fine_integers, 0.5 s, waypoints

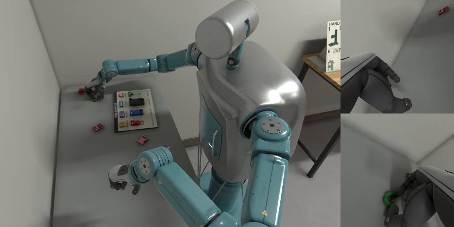R 581 -489 5, 1 0 -100, 85 -53 1, 13, tips 17 27 106, 17 67 108, 6 44 74. L 497 178 153, 0 0 -100, -86 51 0, 25, tips 15 -19 124, 15 -75 126, 7 -43 74. Base. Camera 488 613 852, -21 -71 -67, -97 26 2
58092,-48881,506,27442,15216,76,1263,1690,2745,10630,1725,6664,10782,632,4352,7415,49743,17834,15341,15568,-27232,15,2530,1466,-1877,12412,1456,-7486,12561,654,-4329,7376,0,0,0

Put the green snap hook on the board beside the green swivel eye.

58096,-48417,382,27466,15267,30,1325,1694,2720,10641,1732,6728,10859,631,4355,7428,49760,17822,15341,15568,-27232,16,2513,1477,-1851,12413,1447,-7478,12558,653,-4375,7321,-5,2,-1
